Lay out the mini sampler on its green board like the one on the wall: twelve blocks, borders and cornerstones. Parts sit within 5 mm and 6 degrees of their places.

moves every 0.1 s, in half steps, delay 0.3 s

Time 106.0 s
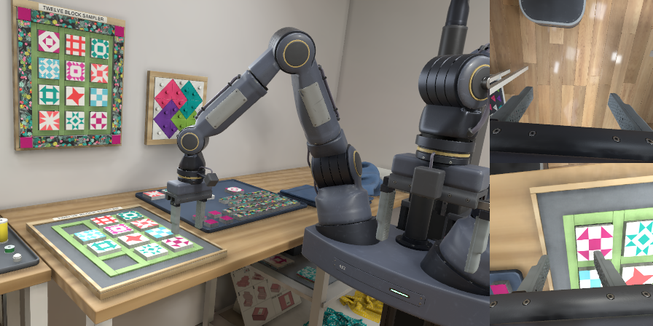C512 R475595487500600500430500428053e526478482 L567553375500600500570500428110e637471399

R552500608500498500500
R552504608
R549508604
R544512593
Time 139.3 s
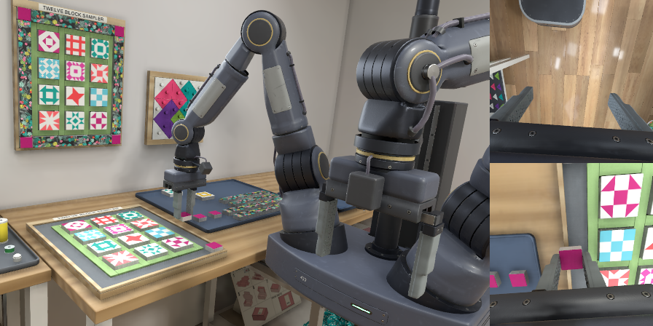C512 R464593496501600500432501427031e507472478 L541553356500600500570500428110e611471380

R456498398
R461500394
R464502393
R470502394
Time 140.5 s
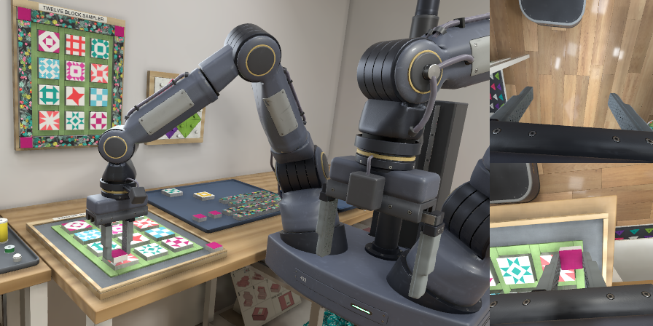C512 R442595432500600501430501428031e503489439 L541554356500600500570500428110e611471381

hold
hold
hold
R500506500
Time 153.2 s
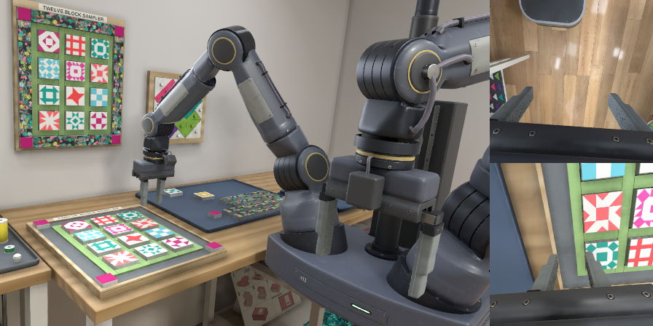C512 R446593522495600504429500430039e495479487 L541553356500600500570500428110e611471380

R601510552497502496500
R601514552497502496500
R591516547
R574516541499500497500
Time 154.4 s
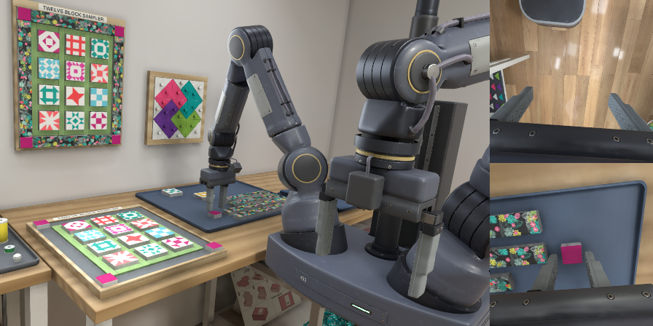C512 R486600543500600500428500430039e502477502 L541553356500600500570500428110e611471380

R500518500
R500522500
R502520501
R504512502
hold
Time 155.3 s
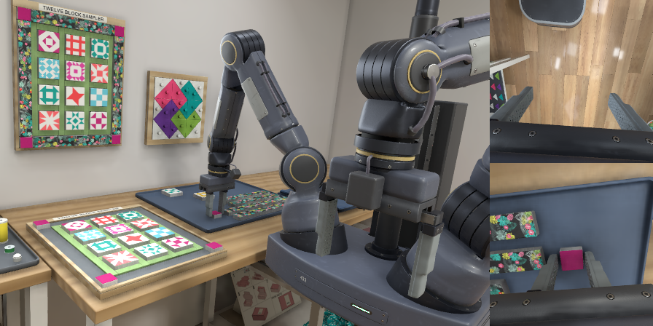C512 R486605544500600500428500430039e497480503 L541553356500600500570500428110e611471380

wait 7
R501500498
hold
hold
R502500501
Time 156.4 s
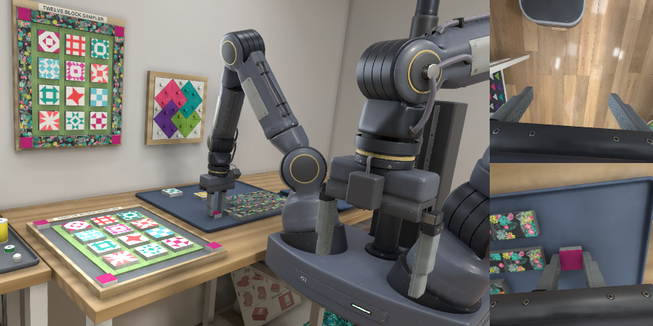C512 R486605544500600501428500431031e497480503 L541553356500600500570500428110e611471380

hold
R502498501
R502482501
R498464499
R479458497
R458464495
R431474491500498500500e485502477
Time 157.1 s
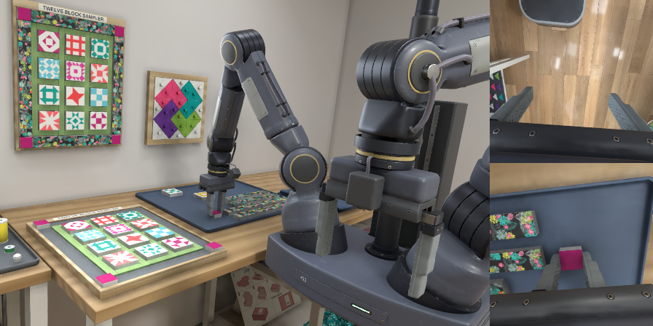C512 R486603543500600500428500430031e500478502 L541553356500600500570500428110e611471380

R410480487
R398486485
R396490485
R398496485499498502500
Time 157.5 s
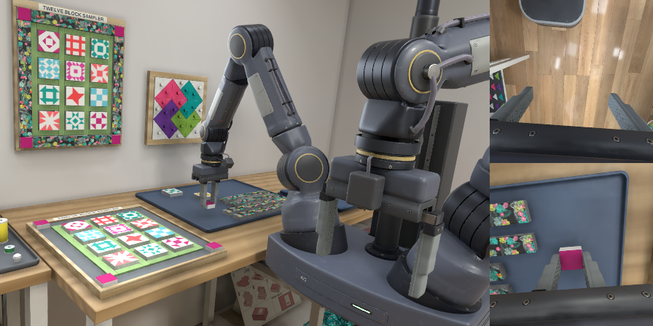C512 R476596542500600500429500430031e499478498 L541553356500600500570500428110e611471380

R395498486
R397502487
R400504486
R409506486500498500500
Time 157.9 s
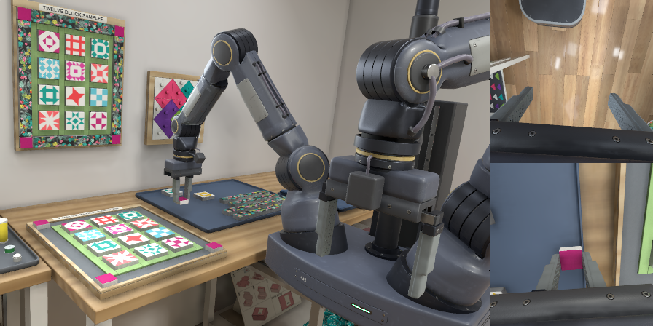C512 R454595539500600500429500429031e488484493 L541553356500600500570500428110e611471380

R423506489
R444508492
R464510496
R483506498
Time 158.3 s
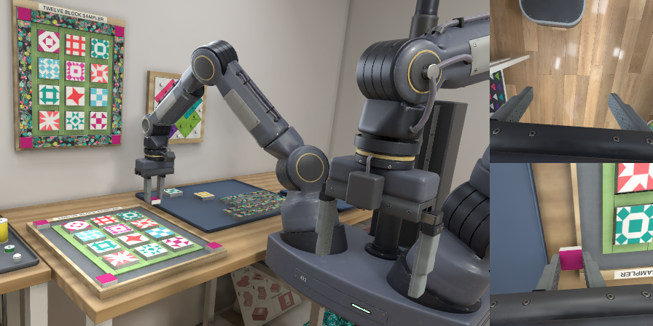C512 R434596536501600500430501429031e478493491 L541553356500600500570500428110e611471380

hold
hold
hold
hold
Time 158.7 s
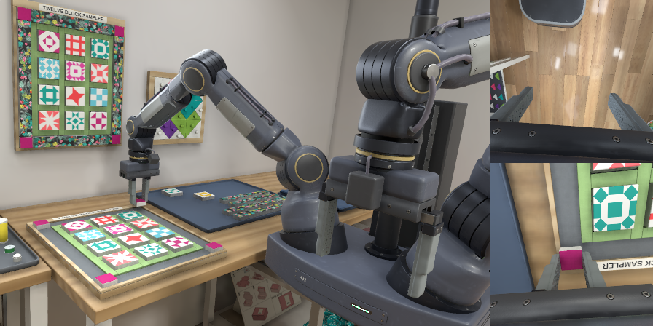C512 R427598535501600500430501429031e475497491 L541553356500600500570500428110e611471380

hold
R504496500
hold
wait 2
R503508499
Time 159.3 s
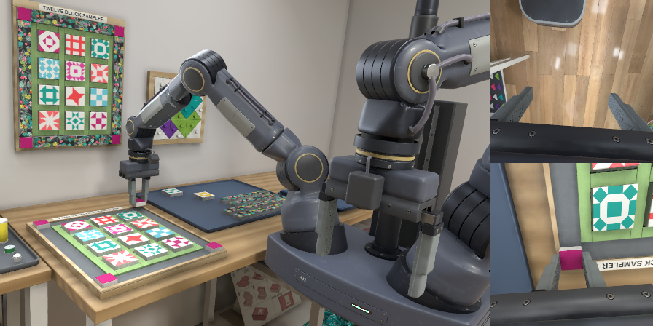C512 R427598535500600500430500429031e475496491 L541553356500600500570500428110e611471380

R504516497
R504518497
R502512501
R501508503
R500506504499500502510
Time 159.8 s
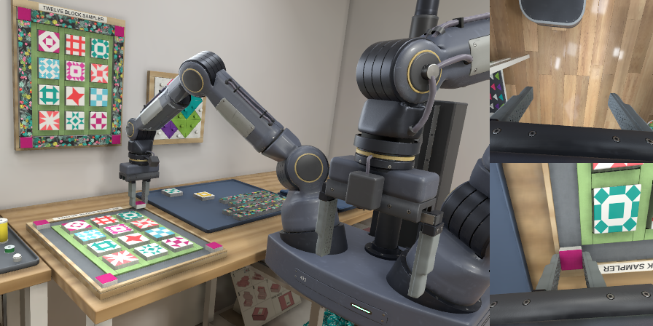C512 R427600535500600500430501429031e474498491 L541553356500600500570500428110e611471380

R501502503499500502508
hold
hold
hold
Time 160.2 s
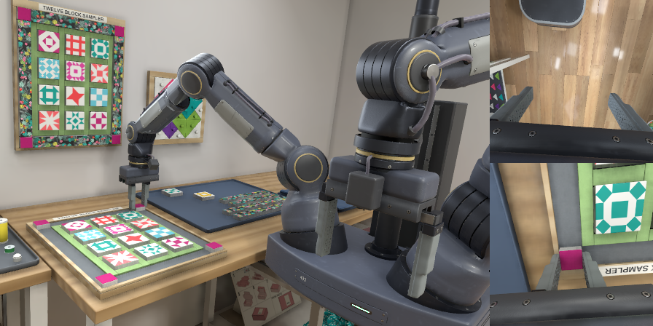C512 R427602536500600500430500429031e474499491 L541553356500600500570500428110e611471380

hold
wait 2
R502482501
R505466503500498500500
R520462514500490500500
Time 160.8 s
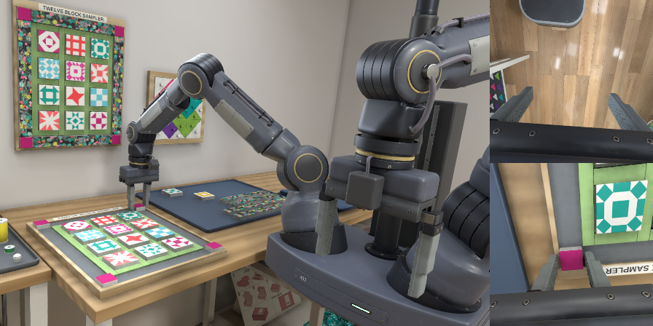C512 R427602536500600500430500429039e474499491 L541553356500600500570500428110e611471380

R540470528500480500500e522476511
R560478545500470500500
R571482555500464500500
R581486562500460500500
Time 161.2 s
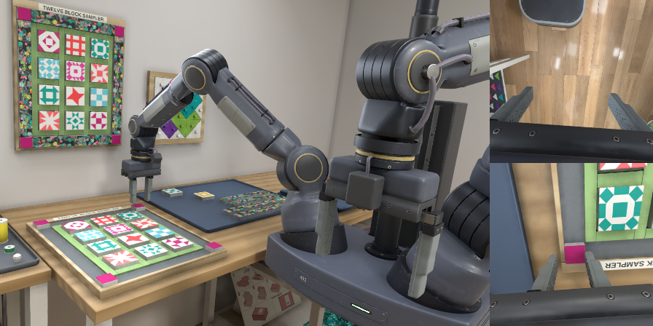C512 R430596538500600500435500424039e477495493 L541553356500600500570500428110e611471380

R581488562500458500500
R581492562500458500500
R581492562500458500500
R580494559500460500500
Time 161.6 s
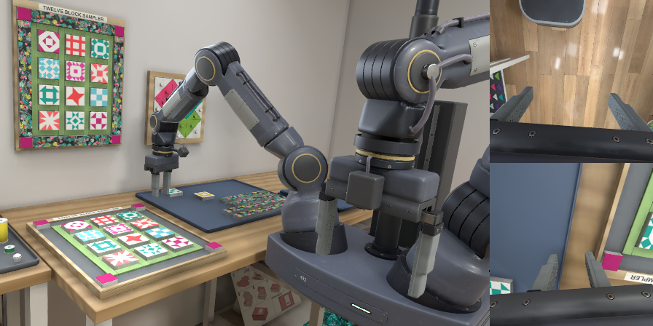C512 R445594550500600500458500409039e484489500 L541553356500600500570500428110e611471380

R581496562502460501500
R579498561500458500500
R581498562500458500500
R582498560500458500500
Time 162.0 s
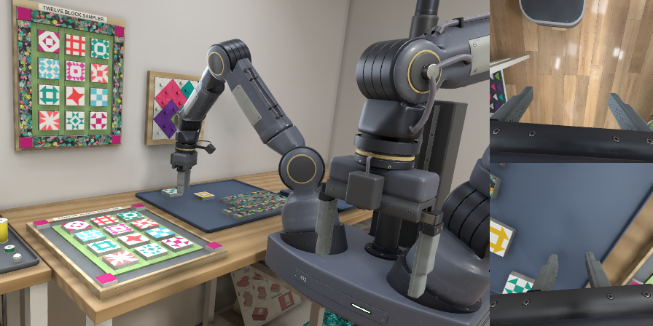C512 R461593563500600500486500401039e490486508 L541553356500600500570500428110e611471380

R582500560500458500500
R580502559500460500500
R581504562502458501500
R579504561502458501500
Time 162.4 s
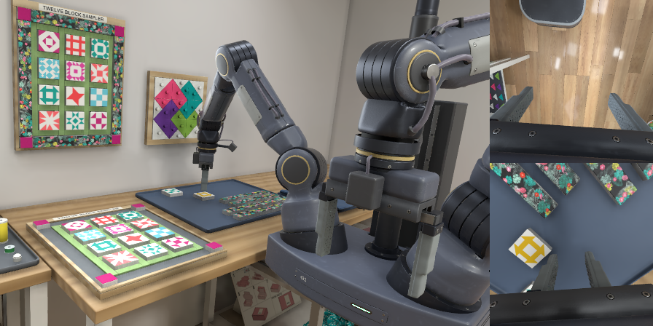C512 R477593575500600499515499401039e495487516 L541553356500600500570500428110e611471380

R579506561500458500500
R581510562501458498500e508528546
R579514561500460500500
R572514553500464500500
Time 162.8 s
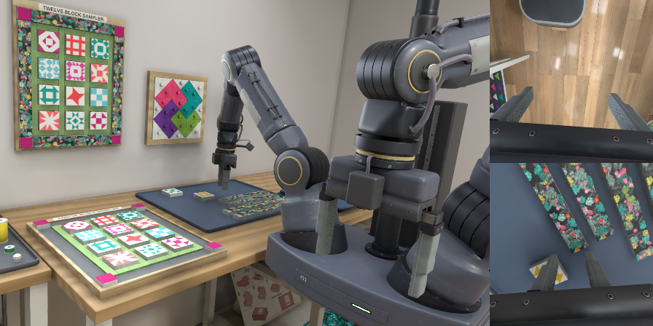C512 R493594588500600500543500410039e498490525 L541553356500600500570500428110e611471380

R560516545502468501500
R546520534502476501500
R531522522500484500500
R515514510
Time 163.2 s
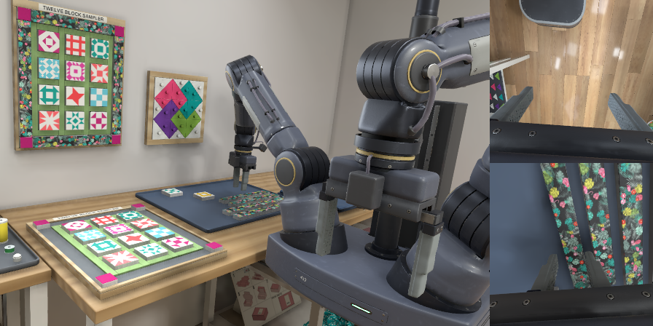C512 R508597599500600500565500424039e501495534 L541553356500600500570500428110e611471380

hold
R501498498502500501500
hold
hold
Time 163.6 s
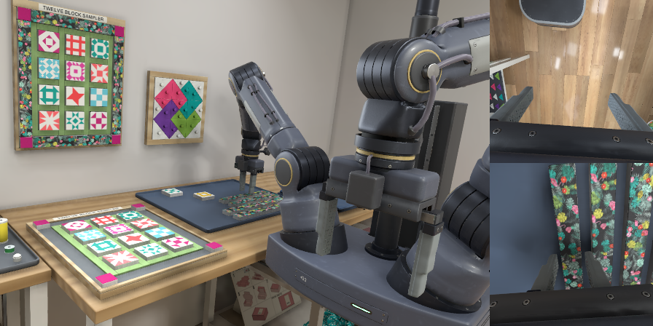C512 R512601602500600499570500428039e502498538 L541553356500600500570500428110e611471380

hold
hold
R500498500
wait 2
R501500498
hold
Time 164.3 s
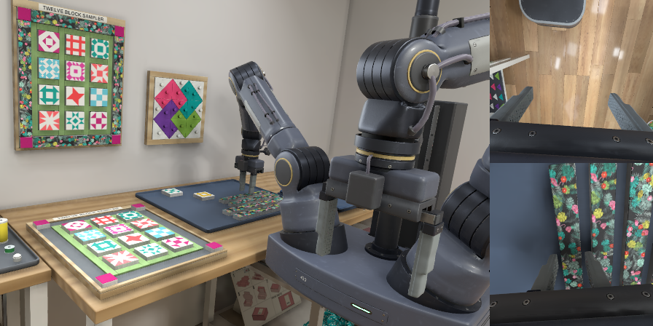C512 R511600602500600500570500428039e502498538 L541553356500600500570500428110e611471380

R501498498
R501502498
R501512498
R501520498
R501522498
R501516498
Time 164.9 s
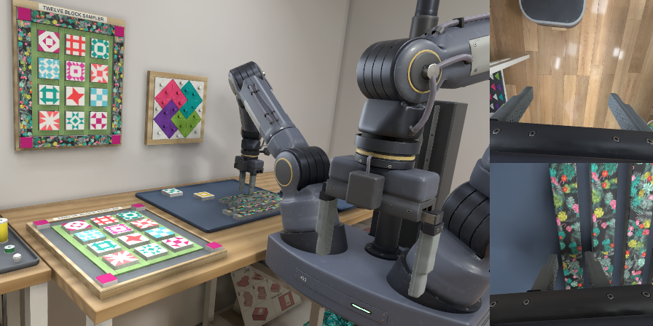C512 R511602602500600500570500428039e502499538 L541553356500600500570500428110e611471380

hold
R503500499
R503498499500498500485
hold
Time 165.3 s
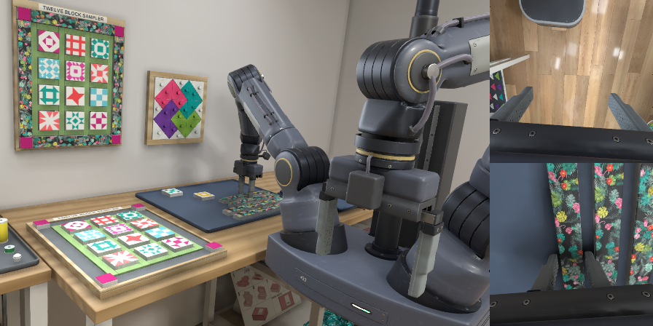C512 R511605602500600500570500428039e501500539 L541553356500600500570500428110e611471380

hold
hold
hold
hold
hold
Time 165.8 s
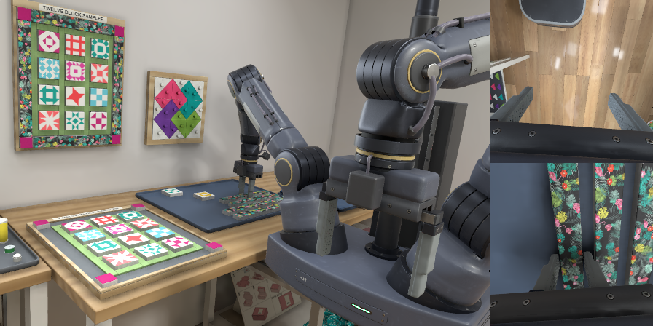C512 R511605602500600500570500429031e501500539 L541553356500600500570500428110e611471380

R503498499500500500504
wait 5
R501472498
R499446497500502500500
R493434492500508500500
R482440482500516500500
R468450471500528500500
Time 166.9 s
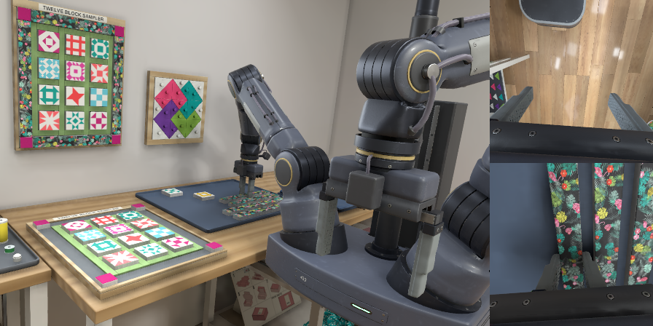C512 R511602602500600500570500429031e502498538 L541553357500600500570500428110e611471380

R458456464500536500500
R451464458500540500500
R454470457500540500500
R454476457501542498500
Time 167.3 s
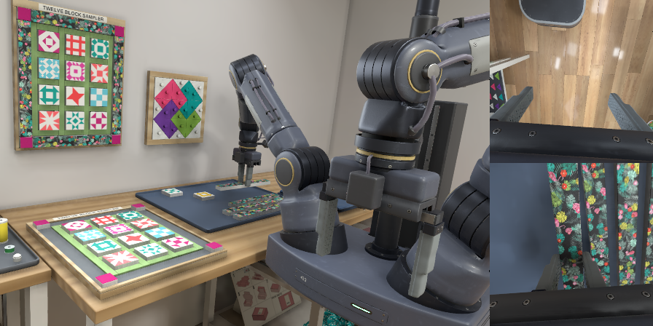C512 R506591598500600500559500419031e501491529 L541553356500600500570500428110e611471380

R453480459500540500500
R451482458500540500500
R453482459500540500500
R453486459500542500500
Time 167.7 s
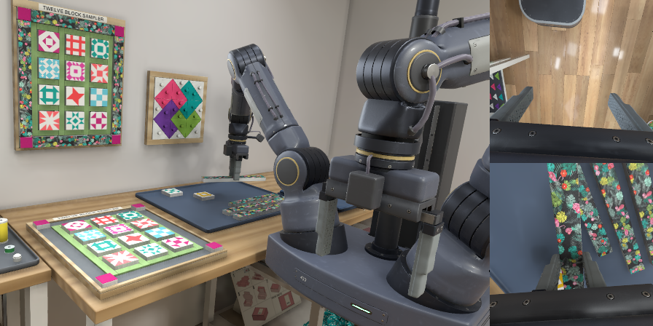C512 R496585589501600501534500406031e500486521 L541553356500600500570500428110e611471380

R451486458500542500500
R452488456500542500500
R451488458502540501500
R453492459502540501500e494492472
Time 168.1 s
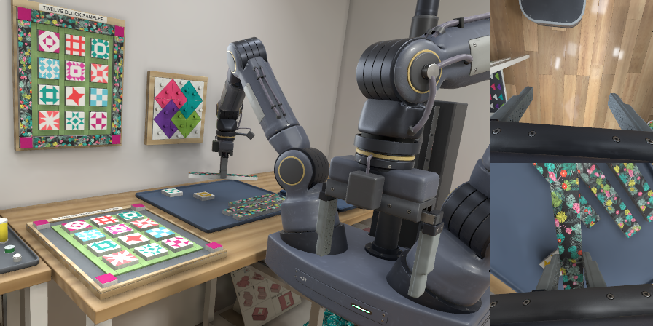C512 R486582581501600501506501400031e500482514 L541553356500600500570500428110e611471380

R453492459500540500500
R454492457500542500500
R453492459500542500500
R453494459501540503500
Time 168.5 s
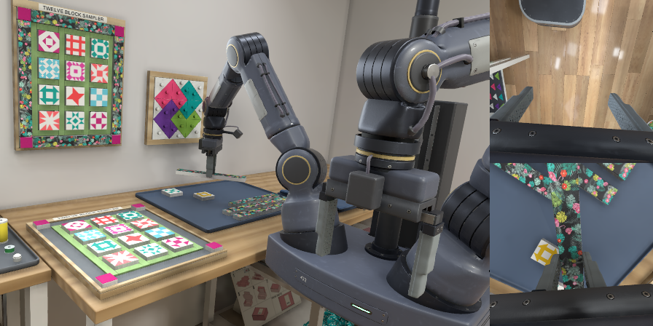C512 R476580572501600502477502403031e499480509 L541553356500600500570500428110e611471380

R453496459502540501500
R453496459500540500500
R453496459500540500500
R451498458502542501500
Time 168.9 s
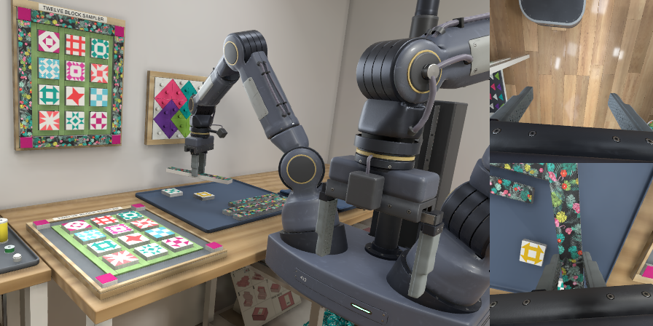C512 R466579564501600502450502413031e499480505 L541553356500600500570500428110e611471380

R454500457502542501500
R454500457501542503500
R453498459499542502500
R453500459500540500500
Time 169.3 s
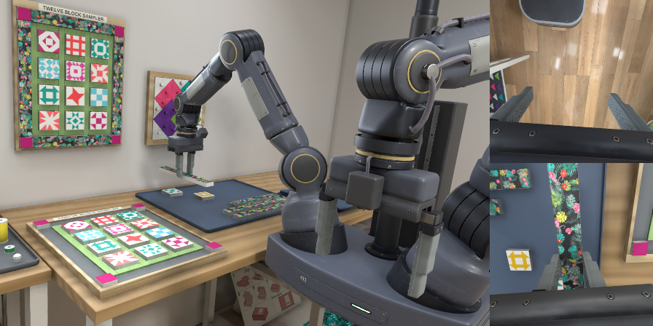C512 R456579555502600502427503431031e495480501 L541553356500600500570500428110e611471380

R453502459500540500500
R453502459502540501500
R455502460502540501500
R453502459502540501500
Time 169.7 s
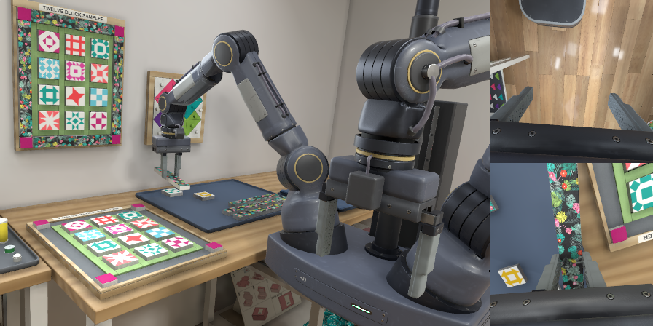C512 R445580547502600502411503455031e491483496 L541553356500600500570500428110e611471380

R453504459501542503500
R453506459501542503500
R453506459502540501500
R455506460502540501500
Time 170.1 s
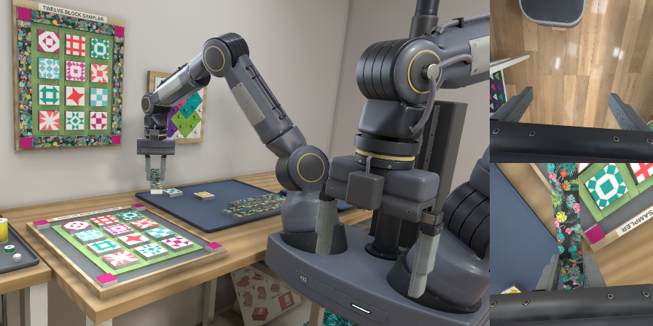C512 R435580538503600502402503482031e485486490 L541553356500600500570500428110e611471380

R454508457502540501500
R453510459501542503500
R451512458501542503500e468538466
R453514459502540501500
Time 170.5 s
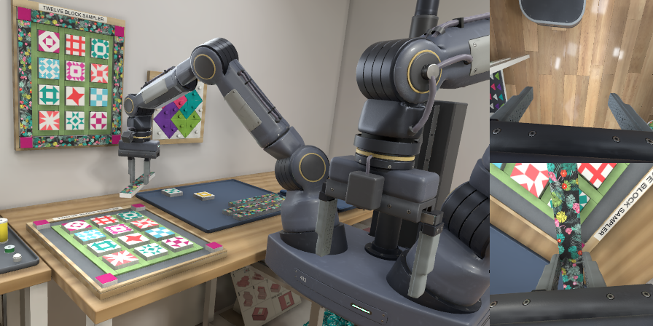C512 R425582530503600503401503512031e479491484 L541553356500600500570500428110e611471380

R453516459502540501500
R453518459502540501500
R455522460501540503500
R458528464501536503500
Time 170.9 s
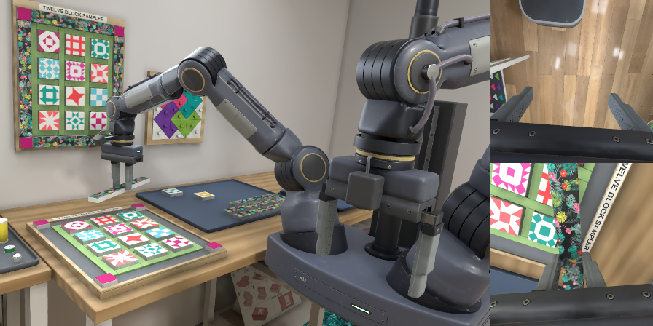C512 R415585521503600503408502539031e473499478 L541553356500600500570500428110e611471381

R466530470501530503500
R477530480502522501500
R486528487500514500500
R496518494500506500500
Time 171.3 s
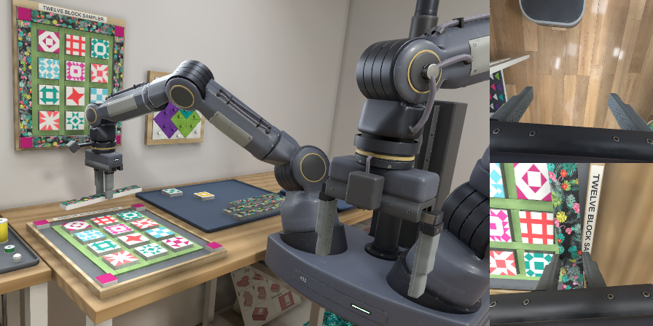C512 R406591514503600503422501563031e468508474 L541553356500600500570500428110e611471381

hold
hold
hold
hold
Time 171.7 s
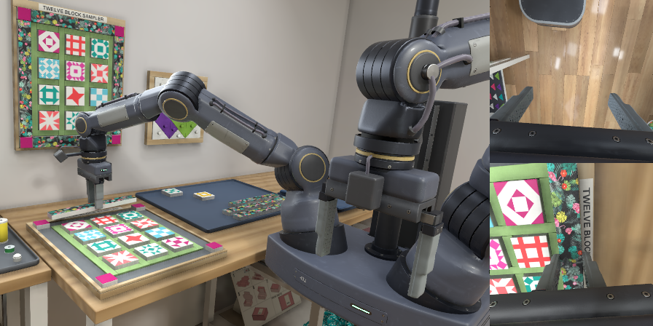C512 R403596511504600503428500569031e466512473 L541553356500600500570500428110e611471381

hold
hold
R504496502
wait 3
R503506499
R501514498500502500500
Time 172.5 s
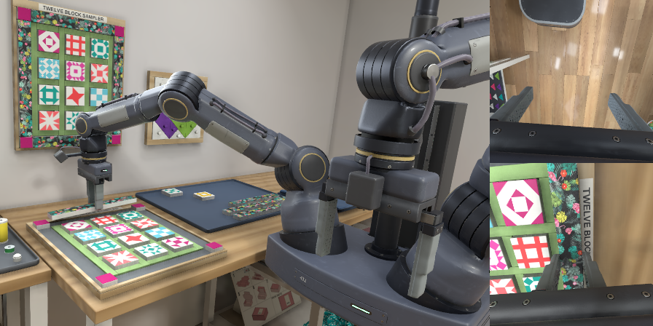C512 R403596511504600503428500569031e466511474 L541553356500600500570500428110e611471381

R500516496
R496512494
R497512496498500504500
R501512498495500506500
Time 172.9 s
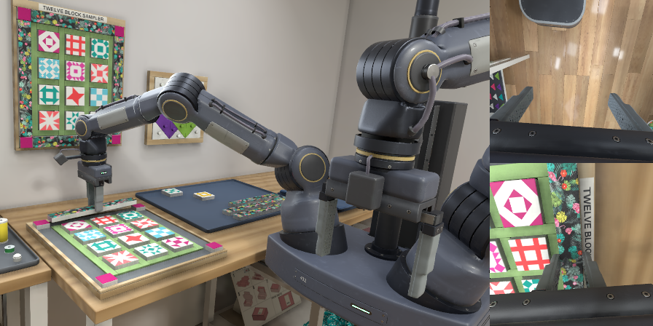C512 R403598511504600503428500570031e465513473 L541553356500600500570500428110e611471381

R504512500495500506500
R504508502496500505500
R502504501
hold
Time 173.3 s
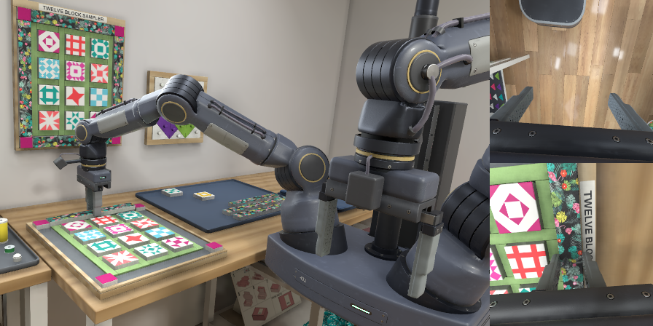C512 R402601510501600501428500570031e465513474 L541553356500600500570500428110e611471381

hold
R503498499499500502510
R503498499499500502508
hold
R503500499500500500500
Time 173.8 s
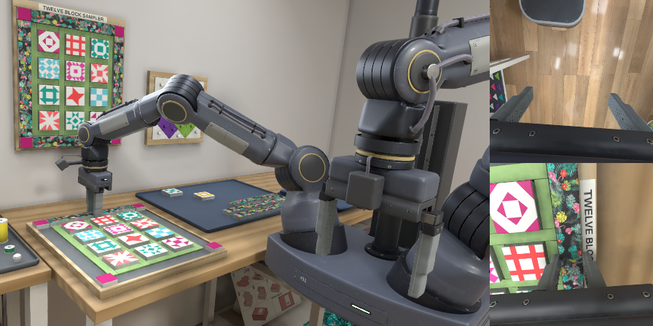C512 R402602511500600500428500570031e465513475 L541553356500600500570500428110e611471381

hold
hold
R502496501
hold
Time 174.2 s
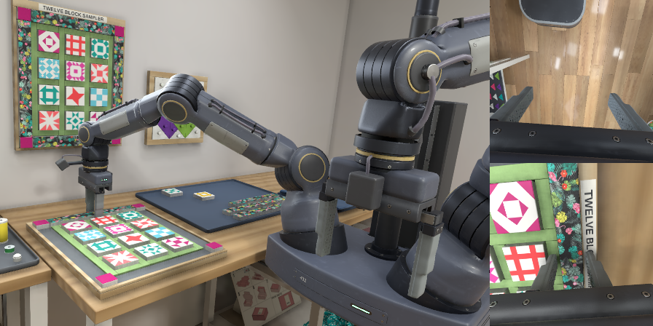C512 R402602510500600500428500570039e465513474 L541553356500600500570500428110e611471381

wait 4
R503482499
R505466503
R524462514
R546470529
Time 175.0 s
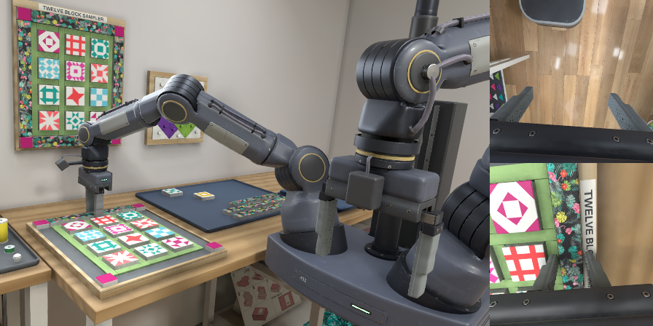C512 R402602510500600500428500570039e465513474 L541553356500600500570500428110e611471381

R568478547
R582482556e528452511
R593486564
R593490564
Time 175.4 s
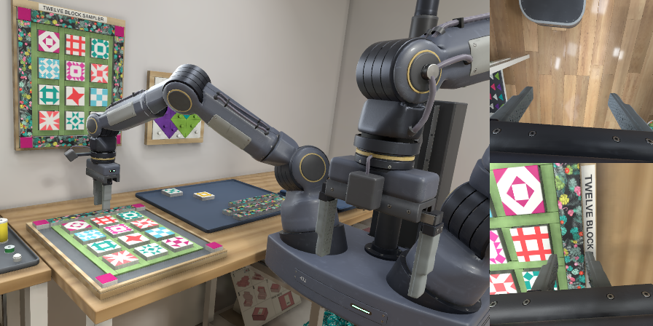C512 R410595516500600500428500570039e470505476 L541553356500600500570500428110e611471381

R593492564
R595492565
R595492565
R593494566500502500500
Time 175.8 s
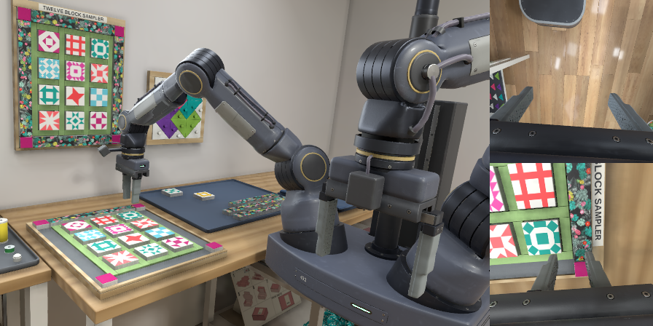C512 R429594529500600500428500570039e476495481 L541553356500600500570500428110e611471380

R594496566
R593496564
R593496564
R593498564
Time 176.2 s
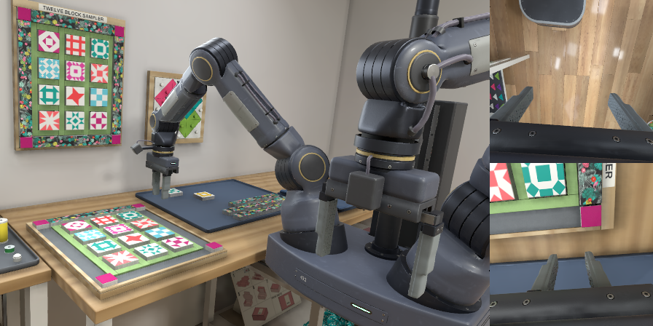C512 R447593542500600500429500570039e482488489 L541553356500600500570500428110e611471380

R593500564
R593500564
R593500564
R593502564
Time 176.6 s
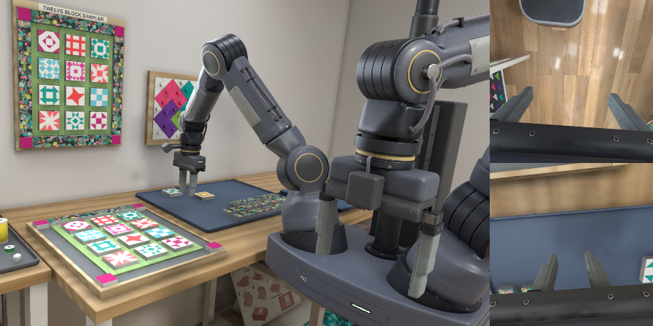C512 R466593555500600500429500570039e488485498 L541553356500600500570500428110e611471380

R595504565e500516545
R593504564
R593506564
R594506566500502500500
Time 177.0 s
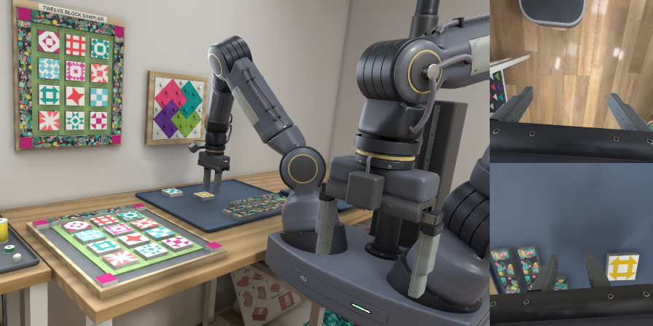C512 R485593569500600500429500570039e490487507 L541553356500600500570500428110e611471380

R593510564
R592512563
R584516557
R568516547
